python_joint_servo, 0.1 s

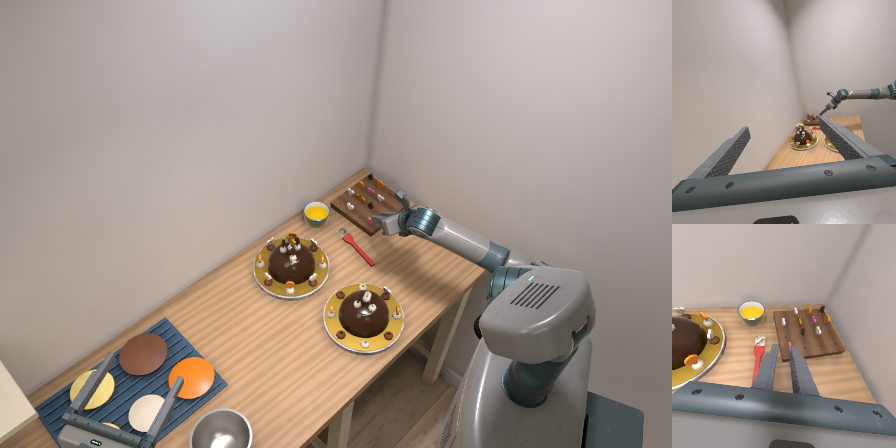R joints -22 43 25 111 18 -61 -139, 471 -702 1017, 59 -47 -66, -62 -78 0, 22. L joints 44 28 -14 86 -68 77 -59, 684 133 1337, 11 -99 -7, -99 -10 -8, 128. Torso joints 931. Base. Camera 207 482 2342, 21 -63 -75, -93 -37 5
right.servo_j([-0.380, 0.742, 0.440, 1.936, 0.311, -1.067, -2.431])
right.gripper.move(0.022)
left.servo_j([0.772, 0.486, -0.238, 1.493, -1.180, 1.350, -1.035])
left.gripper.move(0.128)
torso.move(0.931)
base.move(0.000, 0.000, 0.000)

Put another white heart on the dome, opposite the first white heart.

right.servo_j([-0.392, 0.846, 0.443, 1.669, 0.497, -0.806, -2.580])
left.servo_j([0.772, 0.485, -0.239, 1.493, -1.180, 1.350, -1.036])
